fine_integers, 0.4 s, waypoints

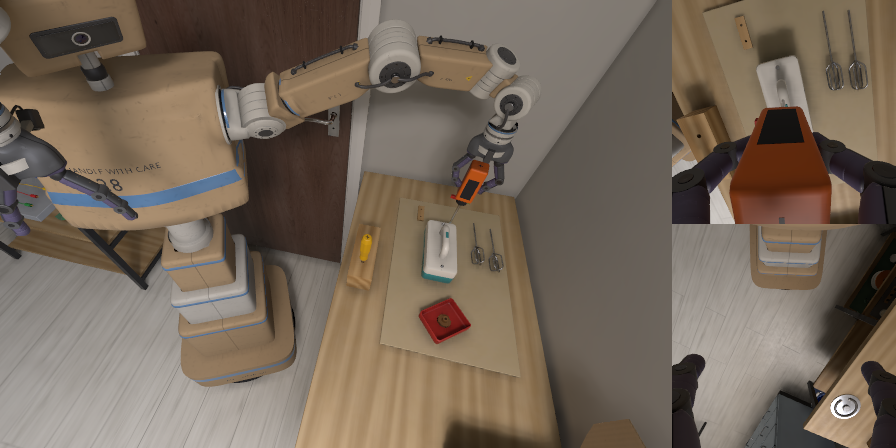R 284 -10 472, 0 0 -100, 0 100 0, 126, tips 0 -74 146, 0 74 147. L 188 766 304, -1 -1 -100, 61 79 -1, 35, tips 0 25 145, 0 -27 146. Base. Camera 650 299 838, -60 16 -78, 22 98 3
28367,-989,47160,-19,31380,-20,12610,0,-7439,14612,0,7364,14673,18816,76622,30388,-10089,-29711,129,3547,0,2538,14544,0,-2669,14558,0,0,0

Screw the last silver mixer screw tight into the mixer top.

28428,-1141,47123,-19,31377,4,12610,0,-7436,14613,0,7361,14675,14231,78780,27263,-10482,-29555,217,2051,0,228,13684,0,740,13132,-1,-6,-1
